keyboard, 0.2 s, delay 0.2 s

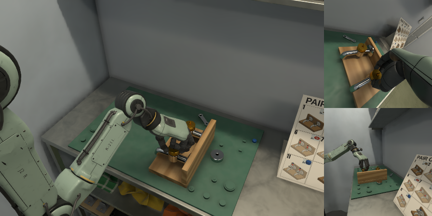R 17 727 613, 0 100 0, 99 0 11, 33, tips 19 30 148, 31 83 150, 8 82 149, -13 52 68. Base. Camera 841, -2 66 75, 100 3 0

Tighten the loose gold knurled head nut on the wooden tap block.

> s1 e8 x1 thumb -2 -10 2 index 1 6 1 middle 1 5 1
